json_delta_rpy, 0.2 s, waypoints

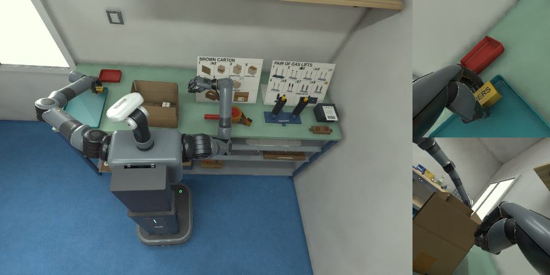R 523 -194 1026, 13 63 -76, 14 75 65, 0, tips 17 41 123, 24 52 124, 6 50 124, -13 51 121. L 682 427 846, -4 1 -100, -99 12 4, 39, tips 17 -26 124, 27 -83 125, 6 -81 125, -15 -76 121. Base. Camera -379 -156 2044, 49 -10 -86, -5 -100 8

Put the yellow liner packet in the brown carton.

{"right": {"position": {"x": 0.2, "y": 0.0, "z": -0.1}, "rotation": {"roll": 0.0, "pitch": -0.1, "yaw": 0.0}, "thumb": {"thumb_x": 0.1, "thumb_y": 2.1, "thumb_z": -0.4}, "index": {"index_x": 0.0, "index_y": -2.9, "index_z": -0.7}, "middle": {"middle_x": 0.0, "middle_y": -0.6, "middle_z": -0.3}, "ring": {"ring_x": -0.4, "ring_y": -0.1, "ring_z": 0.0}}, "left": {"position": {"x": 0.3, "y": 0.0, "z": -0.1}, "rotation": {"roll": 0.0, "pitch": 0.0, "yaw": 0.1}, "grip": 0.31, "thumb": {"thumb_x": 0.5, "thumb_y": -7.9, "thumb_z": -2.6}, "index": {"index_x": -0.5, "index_y": 6.6, "index_z": 0.0}, "middle": {"middle_x": 0.0, "middle_y": 3.6, "middle_z": -1.1}, "ring": {"ring_x": 0.0, "ring_y": 1.5, "ring_z": 0.0}}}
